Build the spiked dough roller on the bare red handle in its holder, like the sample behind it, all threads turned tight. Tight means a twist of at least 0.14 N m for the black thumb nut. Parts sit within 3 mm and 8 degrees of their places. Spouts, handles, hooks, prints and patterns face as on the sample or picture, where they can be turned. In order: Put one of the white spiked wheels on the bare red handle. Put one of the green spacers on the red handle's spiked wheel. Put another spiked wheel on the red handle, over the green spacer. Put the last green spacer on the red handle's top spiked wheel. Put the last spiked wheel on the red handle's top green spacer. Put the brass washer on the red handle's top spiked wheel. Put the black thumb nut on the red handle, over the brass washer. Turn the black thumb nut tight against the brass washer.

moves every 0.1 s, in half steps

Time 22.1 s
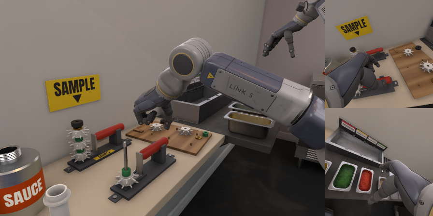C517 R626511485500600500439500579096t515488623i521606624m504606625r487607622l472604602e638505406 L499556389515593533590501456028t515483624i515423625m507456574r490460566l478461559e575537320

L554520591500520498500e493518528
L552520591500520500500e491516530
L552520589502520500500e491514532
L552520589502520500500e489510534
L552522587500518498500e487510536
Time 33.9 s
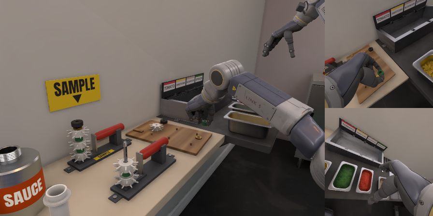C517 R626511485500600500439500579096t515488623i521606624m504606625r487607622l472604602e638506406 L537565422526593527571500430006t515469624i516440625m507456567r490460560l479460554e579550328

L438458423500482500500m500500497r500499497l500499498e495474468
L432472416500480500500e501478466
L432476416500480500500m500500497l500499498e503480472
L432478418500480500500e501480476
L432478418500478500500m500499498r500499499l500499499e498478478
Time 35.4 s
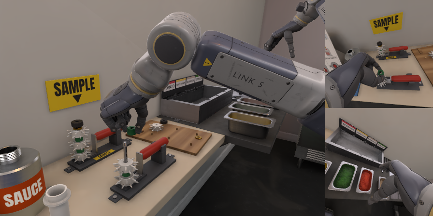C517 R626511485500600500439500579096t515488623i521606624m504606625r487607622l472604602e638506406 L483548359509593536597500476007t516469624i516440625m507455562r490457556l478458551e573529315

L490506482500494500500
L498506492
hold
L502500500498500502500
hold
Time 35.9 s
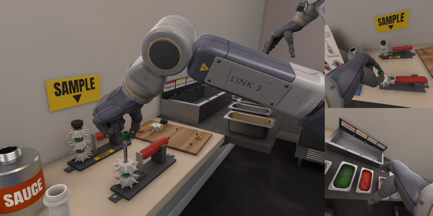C517 R626511485500600500439500579096t515488623i521606624m504606625r487607622l472604602e638506406 L481549357508593536598500478007t516469624i516440625m507455562r490457556l478458551e573529315

hold
L502502500500500498500
L500508500
L500512500500500498500
L502516500
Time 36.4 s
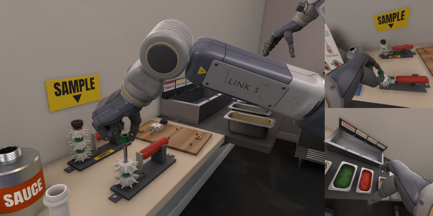C517 R626511485500600500439500579096t515488623i521606624m504606625r487607622l472604602e638506406 L480551357509593536598499478007t516469624i516440625m507455562r490457556l478458551e573529316

L504522500
L504528500
L502538500
L502546500t501490498i501508498
L504536500t500497499i500503499
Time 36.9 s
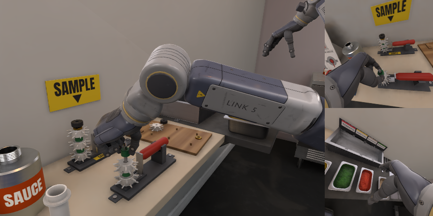C517 R626511485500600500439500579096t515488623i521606624m504606625r487607622l472604602e638506406 L480561357510593536598498478007t516469624i516440625m507455562r490457556l478458551e574534317

L504522500t500501500i500499500e504506500
L502510500t500503500i500498500
Lt500503500i500497500
Lt500504500i500496500
Lt500504500i500494500m500501505r500502504l501502502
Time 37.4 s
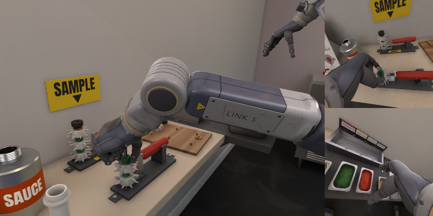C517 R626511485500600500439500579096t515488623i521606624m504606625r487607622l472604602e638506406 L480564357509593536598498479012t515473624i516436625m507455562r490457556l478458551e575535317

Lm500501506l500501503
L504496500i499497500m500500506r500502507l501502506
L504492500m500500506r500500504l500501503
L504474500m500500505r500500502l501502503
L504450502t500504500i500496500m500501504r500500502l500501503
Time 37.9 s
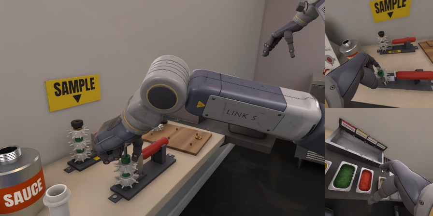C517 R626511485500600500439500579096t515488623i521606624m504606625r487607622l472604602e638506406 L480564357510593536598498479017t515475624i515431625m507456571r490459562l478460556e575534317

L506432518500502500500t500508500i500492500m499500502
L509428542500506500500m499500502
L516460572500510500500r500500502e480484514
L520500594500514500500e484500522
L520520604500516500500
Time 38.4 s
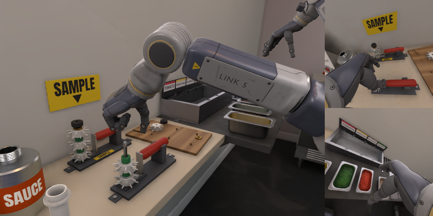C517 R626511485500600500439500579096t515488623i521606624m504606625r487607622l472604602e638506406 L483551371512593535596498472028t515483624i515423625m506456574r490459565l478461559e571530319

L520522602502514502500r500501501
L522520602502514502500
L522520602500514500500
L522520604500514500500
L522522604500514502500e481502546
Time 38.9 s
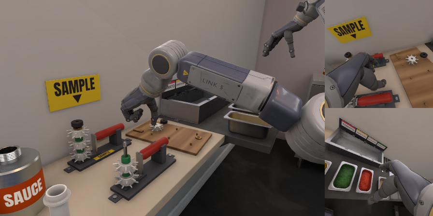C517 R626511485500600500439500579096t515488623i521606624m504606625r487607622l472604602e638506406 L488558400516593533591499459029t515483624i515423625m506456575r490460566l478461559e566533331

L520520604500514502500e481498548
L520520602502514500500e479498554
L520522598502514500500
L520522594500514502500
L520526586500512502500
